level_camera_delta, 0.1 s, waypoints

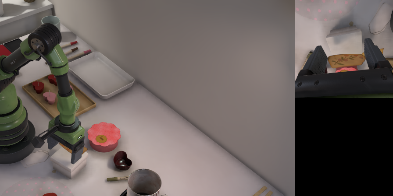R -157 1058 948, -8 100 -4, -83 -5 55, 78. Camera 1157, 5 66 75, 100 -8 0

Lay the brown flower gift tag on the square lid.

R494525492495500502499
